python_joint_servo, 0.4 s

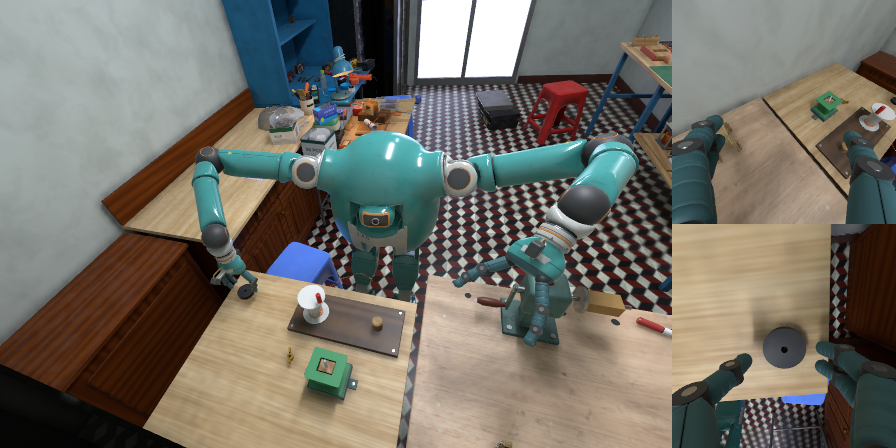R joints 51 104 -44 119 -83 74 -50, 373 -413 27, 0 0 -100, -10 -99 0, 69, tips 0 -44 146, 12 42 146, -12 42 146. L joints 52 111 -16 114 -54 44 -104, 500 278 300, 61 -54 -58, -67 -74 -1, 126, tips 0 75 146, 12 -74 147, -12 -74 147. Torso joints 445. Base. Camera 849 133 830, -68 -26 -68, -25 96 -12
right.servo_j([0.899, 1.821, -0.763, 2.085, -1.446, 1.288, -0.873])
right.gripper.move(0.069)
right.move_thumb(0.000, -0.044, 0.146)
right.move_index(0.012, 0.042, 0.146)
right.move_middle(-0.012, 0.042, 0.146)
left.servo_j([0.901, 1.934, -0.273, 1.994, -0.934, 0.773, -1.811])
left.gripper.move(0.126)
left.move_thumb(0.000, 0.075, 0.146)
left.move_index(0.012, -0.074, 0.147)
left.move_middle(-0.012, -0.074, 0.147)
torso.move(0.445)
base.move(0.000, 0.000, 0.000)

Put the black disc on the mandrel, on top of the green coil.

right.servo_j([0.873, 1.786, -0.782, 2.076, -1.496, 1.261, -0.860])
right.move_thumb(0.000, -0.043, 0.146)
left.servo_j([0.900, 1.936, -0.273, 1.995, -0.932, 0.771, -1.812])
left.move_thumb(0.000, 0.076, 0.146)
